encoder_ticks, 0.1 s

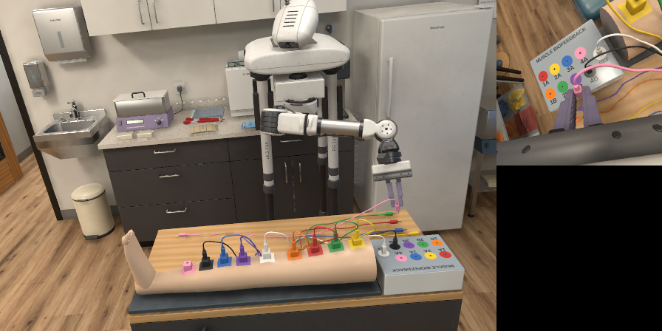R joints 28 109 -90 102 -102 76 97, 806 217 1057, 53 3 -85, -25 -95 -19, 11. Torso joints 664. Base. Camera 1872 -174 1712, -91 -4 -42, 0 100 -9
2364,3294,1020,3213,890,2912,3148,11,664,0,0,2048

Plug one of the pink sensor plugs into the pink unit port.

2353,3285,954,3165,768,2839,3037,0,664,0,0,2048
